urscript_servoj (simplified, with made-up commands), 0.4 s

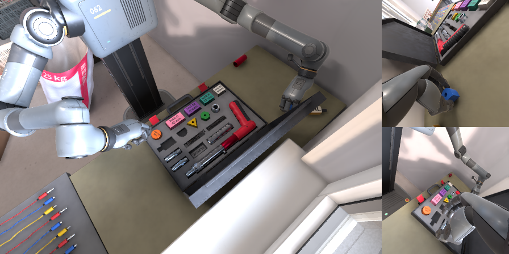R joints 20 61 -10 122 101 -89 -49, 452 -208 170, 1 0 -100, -10 100 0, 40, tips 17 18 124, 26 75 125, 6 75 124, -13 40 66. L joints 40 43 -17 57 84 -77 -92, 664 362 25, 26 3 -97, -12 99 0, 25, tips 17 -24 124, 25 -67 125, 6 -65 125, -13 -40 67. Torso joints 607. Base. Camera 793 -200 758, -39 24 -89, 63 77 -7
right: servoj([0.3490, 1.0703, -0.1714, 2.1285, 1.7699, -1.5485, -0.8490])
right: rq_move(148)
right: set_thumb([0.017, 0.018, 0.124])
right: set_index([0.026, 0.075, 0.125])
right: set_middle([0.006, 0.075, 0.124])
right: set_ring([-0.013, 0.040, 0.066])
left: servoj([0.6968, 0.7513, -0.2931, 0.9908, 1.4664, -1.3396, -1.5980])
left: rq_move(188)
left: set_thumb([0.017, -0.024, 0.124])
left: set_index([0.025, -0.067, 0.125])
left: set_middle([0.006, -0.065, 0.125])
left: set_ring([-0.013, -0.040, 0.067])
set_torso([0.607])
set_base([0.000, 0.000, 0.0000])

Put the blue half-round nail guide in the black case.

right: set_ring([-0.013, 0.040, 0.067])
left: servoj([0.6941, 0.7504, -0.2930, 0.9902, 1.4657, -1.3382, -1.6002])
left: rq_move(232)
left: set_thumb([0.018, -0.037, 0.121])
left: set_index([0.025, -0.061, 0.123])
left: set_middle([0.006, -0.061, 0.123])
left: set_ring([-0.013, -0.040, 0.064])
set_base([0.000, 0.000, 0.0001])
